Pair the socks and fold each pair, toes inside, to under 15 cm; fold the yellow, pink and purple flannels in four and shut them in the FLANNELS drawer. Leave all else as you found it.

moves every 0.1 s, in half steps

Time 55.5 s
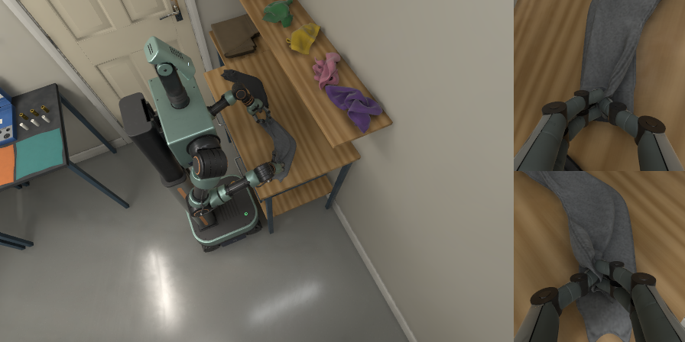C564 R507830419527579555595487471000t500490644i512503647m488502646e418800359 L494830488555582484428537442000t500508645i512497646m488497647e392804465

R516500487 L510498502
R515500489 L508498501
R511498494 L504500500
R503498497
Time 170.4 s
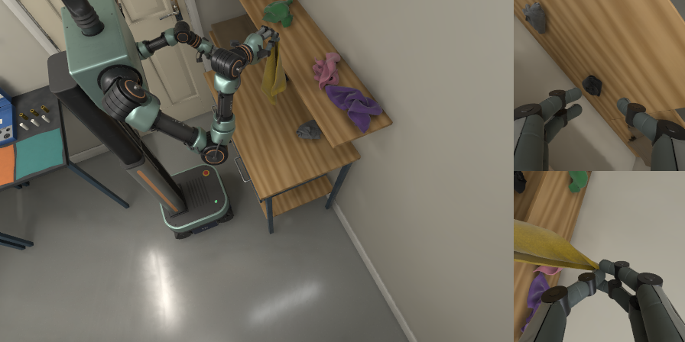C564 R504670453557531576507406533000t500499645i512508646m488499644e448723383 L439771541561579507427553542043t500531646i512470647m488471647e326739521

hold
hold
hold
hold
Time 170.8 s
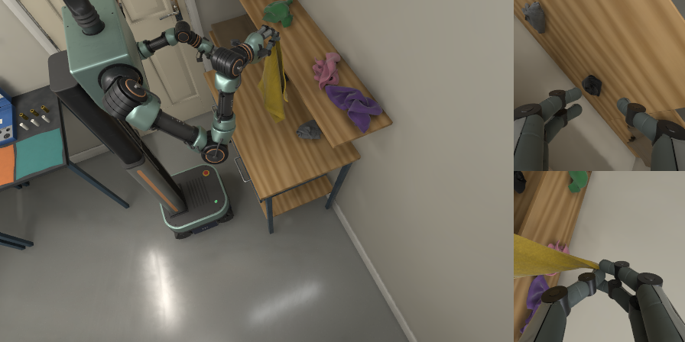C564 R504670453557531576507406533000t500499645i512508646m488499644e448723383 L439771541561579507427553542043t500531646i512470647m488471647e326739521

R495504496e500506500 L497504497e502506501
R497516497e500518500 L496516499e503520499
R498530499e501532503 L498532499e502534501
R498544499e497544501 L500544500e503544499
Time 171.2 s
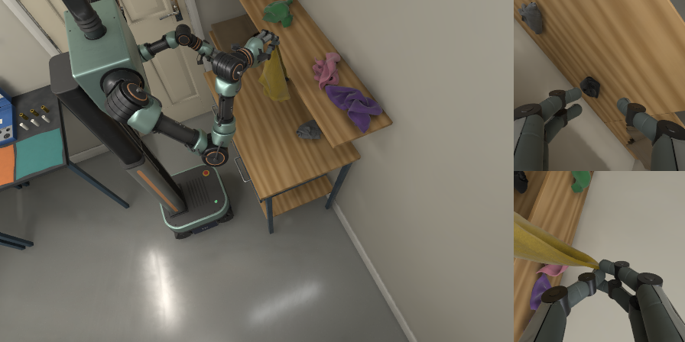C564 R504675453557531576507406533000t500499645i512508646m488499644e448727383 L439776541561579507427553542043t500531646i512470647m488471647e326743521

R498554499e492552499 L500552500e502546494
R498550499e493548497 L498548499e501544496
R496544499e497546501 L496546499e501544498
R496538499e501540503 L496538499e502542501
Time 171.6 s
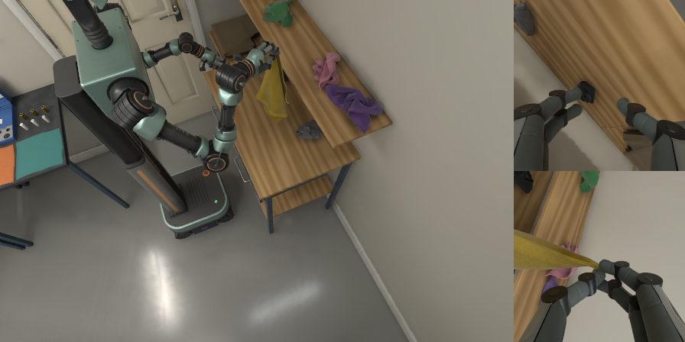C564 R504686453557531576507406533000t500499645i512508646m488499644e446737382 L439787541561579507427554542043t500531646i512470647m488471647e326752520

R496538499e501542503 L498540499e502542501
R498538499e501540503 L497538501e502542501
R498540499e502542501 L498540499e502542501
R498542499e499542502 L498540499e502544501
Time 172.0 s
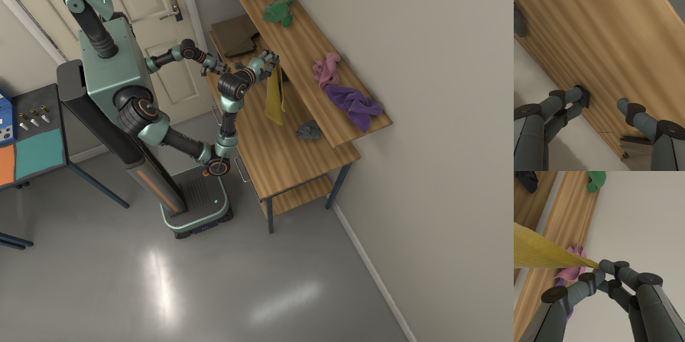C564 R504695453557531576507406533000t500499645i512508646m488499644e447746382 L439796541561579507427553542043t500531646i512470647m488471647e326761520

R496540499e499542502 L498540499e503542499
R496538499e501542503 L498540499e502542501
R496534499e505538504 L498534499e501542503
R498524499e510530506 L498524499e502538507
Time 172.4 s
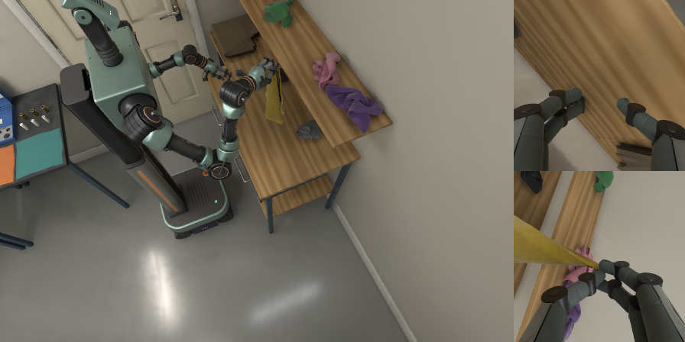C564 R504703453557531576507406533000t500499645i512508646m488499644e447755383 L439804541561579507427553542043t500531646i512470647m488471647e326770520

Re509516505 Le502522505
hold
hold
hold
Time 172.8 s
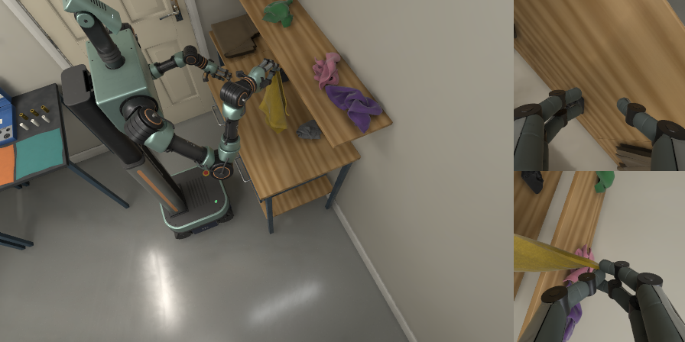C564 R504703453557531576507406533000t500499645i512508646m488499644e448757383 L439804541561579507427553542043t500531646i512470647m488471647e326773521

hold
L498500499
hold
hold
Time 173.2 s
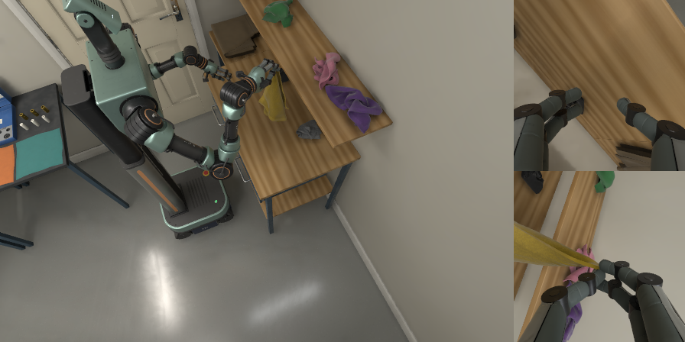C564 R504703453557531576507406533000t500499645i512508646m488499644e448757383 L439804541561579507427553542043t500531646i512470647m488471647e326773521

hold
hold
hold
hold
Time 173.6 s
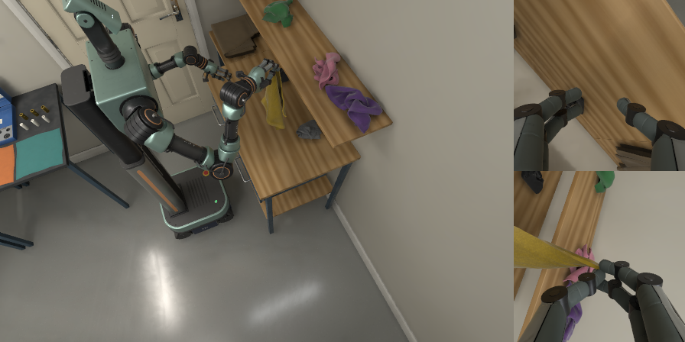C564 R504703453557531576507406533000t500499645i512508646m488499644e448757383 L439804541561579507427553542043t500531646i512470647m488471647e326773521

hold
hold
hold
hold
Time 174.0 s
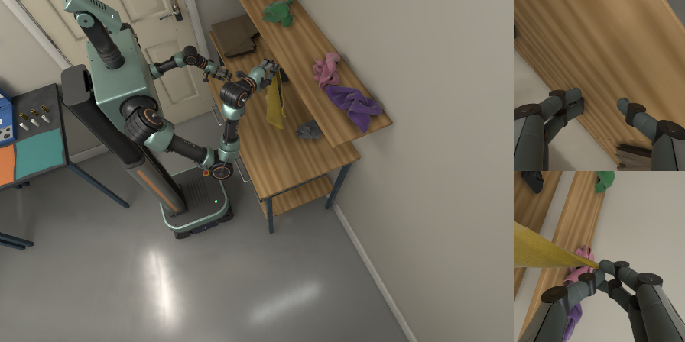C564 R504703453557531576507406533000t500499645i512508646m488499644e448757383 L439804541561579507427553542043t500531646i512470647m488471647e326773521

hold
hold
hold
hold
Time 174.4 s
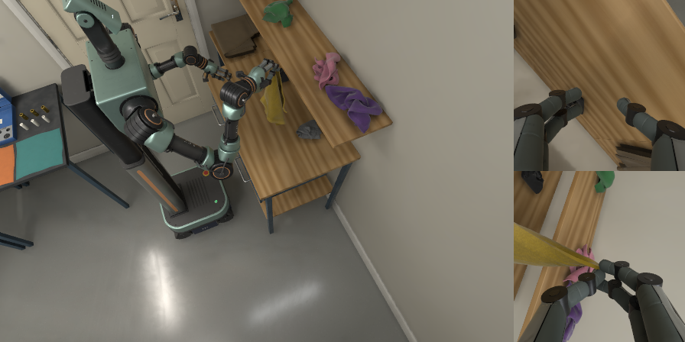C564 R504703453557531576507406533000t500499645i512508646m488499644e448757383 L439804541561579507427553542043t500531646i512470647m488471647e326773521

hold
hold
hold
hold
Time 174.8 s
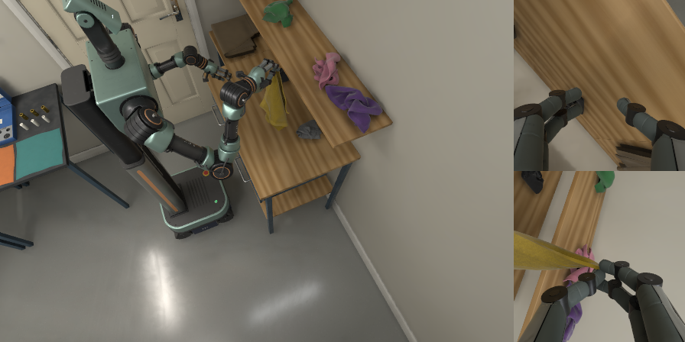C564 R504703453557531576507406533000t500499645i512508646m488499644e448757383 L439804541561579507427553542043t500531646i512470647m488471647e326773521

hold
hold
hold
hold
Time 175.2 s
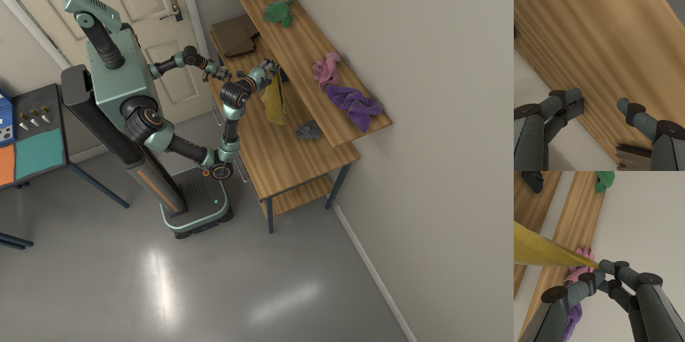C564 R504703453557531576507406533000t500499645i512508646m488499644e448757383 L439804541561579507427553542043t500531646i512470647m488471647e326773521

hold
hold
hold
hold
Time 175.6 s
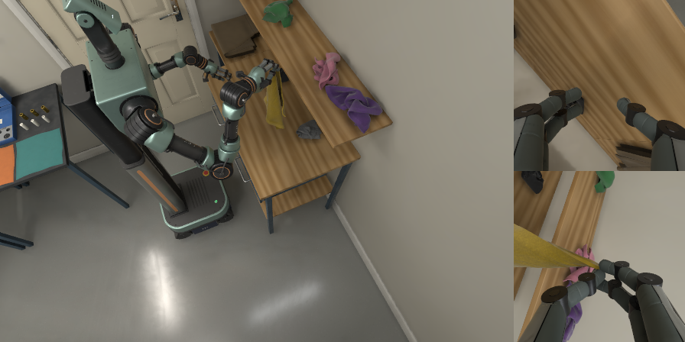C564 R504703453557531576507406533000t500499645i512508646m488499644e448757383 L439804541561579507427553542043t500531646i512470647m488471647e326773521

hold
hold
hold
hold
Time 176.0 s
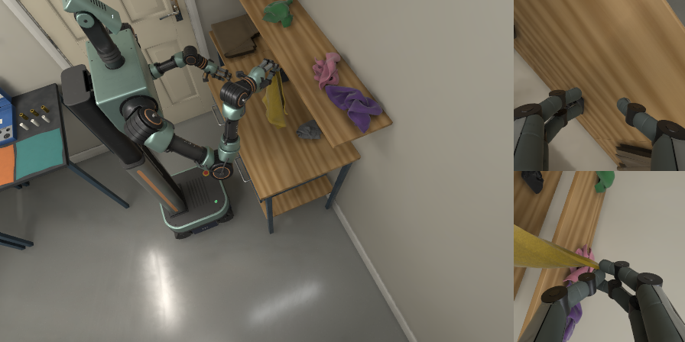C564 R504703453557531576507406533000t500499645i512508646m488499644e448757383 L439804541561579507427553542043t500531646i512470647m488471647e326773521

hold
hold
hold
hold
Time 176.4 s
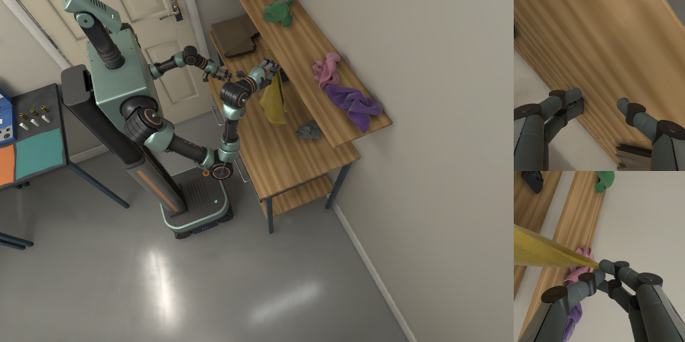C564 R504703453557531576507406533000t500499645i512508646m488499644e448757383 L439804541561579507427553542043t500531646i512470647m488471647e326773521

hold
hold
hold
hold
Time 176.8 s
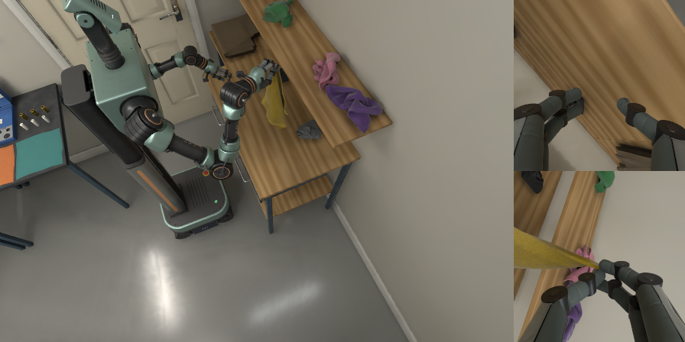C564 R504703453557531576507406533000t500499645i512508646m488499644e448757383 L439804541561579507427553542043t500531646i512470647m488471647e326773521

hold
hold
hold
hold
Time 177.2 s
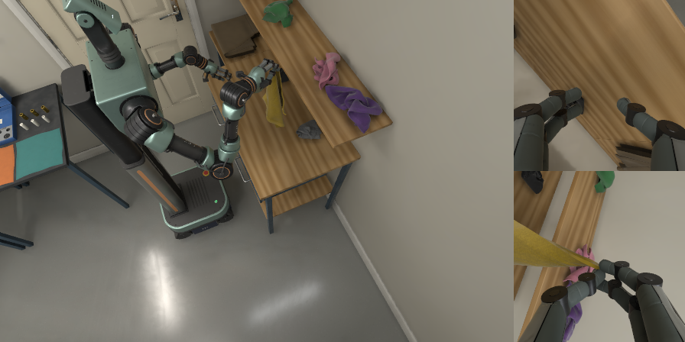C564 R504703453557531576507406533000t500499645i512508646m488499644e448757383 L439804541561579507427553542043t500531646i512470647m488471647e326773521

R492498505502498505500 L506486490487498501500t500506500i500495500m500494500
R486498514505498508500 L515474482472498500500
R486498520506498511500 L521468480466496500500
R486498520505498510500 L518472481464496499500
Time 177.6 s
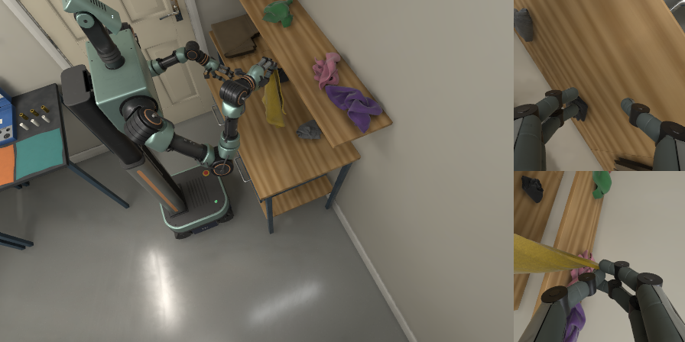C564 R502703456554532578513405530000t500499645i512508646m488499644e448757387 L442800537561579493426560530053t500536646i512466647m488465647e329772527

R484498519505496510500 L519470479464496499500
R483498517506496511500 L519470479465496501500i500499500
R485498516506496511500 L519470478465496501500
R487498516506498511500 L518470477466498500500
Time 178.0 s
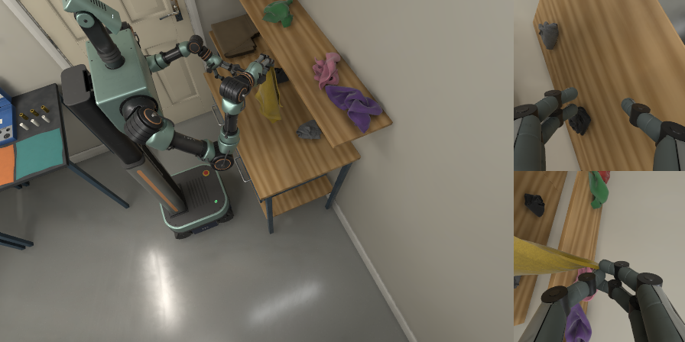C564 R499704460549533581520406526000t500499645i512507646m488499644e447758394 L446794533561575475425565511054t500536646i512465647m488465647e334771533

R486496518506498511500 L518472477466498500500
R484496519506496511500 L519470479464496499500
R485498518505496510500 L519472479464496499500
R485498516505496510500 L519472478466496500500
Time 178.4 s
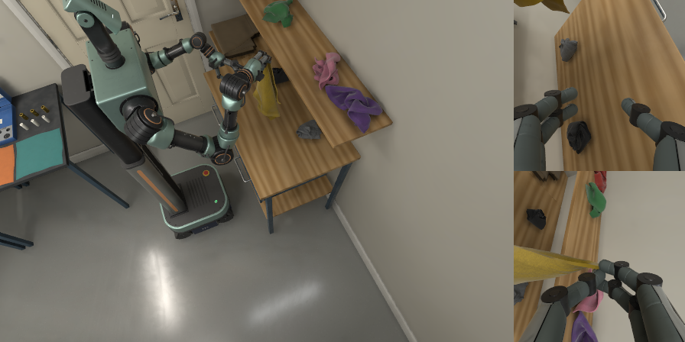C564 R496703465545533583527406523000t500499645i512507646m488499644e446758400 L451788528562566459425566493054t500537646i512465647m488465647e338770537

R485498516506498511500 L520472476466496500500
R485498516506498511500 L519470478466496500500
R485500518506498511500 L518472477466496500500
R485498518506496511500 L518472477466498500500
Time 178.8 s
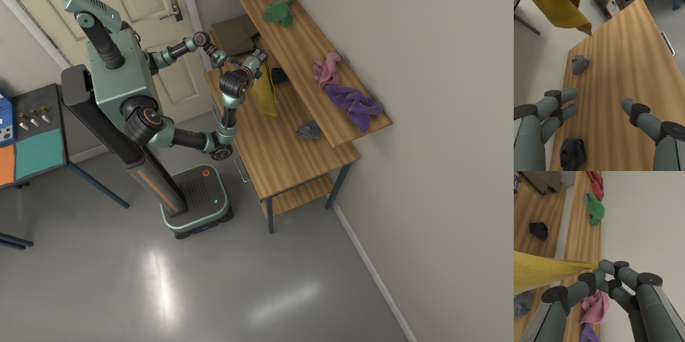C564 R493703469541533585534408519000t500499645i512507646m488499644e445758406 L455782523564554445426562474054t500537646i512465647m488465647e342770537

R485498518506496511500 L518472477466498500500
R487498516505498510500 L518472477466496500500
R486498518506498511500 L520472476466496500500
R485498518506496511500 L518474477466496500500
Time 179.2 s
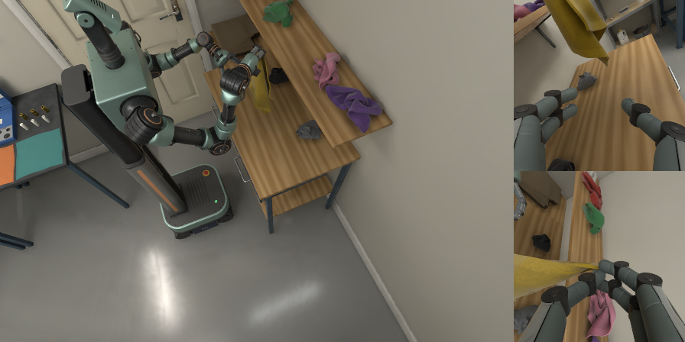C564 R491703473536532587541410516000t500499645i512507646m488499644e443758412 L460776518565539435426553458054t500537646i512465647m488465647e346771535

R485498516506496511500 L518472477466496500500
R485498516506498511500 L518472475466496500500
R485498516505498510500 L518472475466496500500
R485498516505496508500 L518474477468496500500
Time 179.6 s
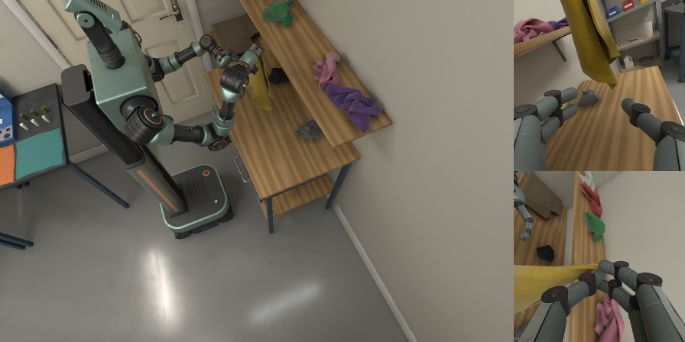C564 R488703477532532589548413514000t500499644i512507646m488499644e440758417 L464770513567522429428540444054t500537646i512465647m488465647e350773531

R490498509504498506500 L510484487480498501500
L502494494
hold
hold
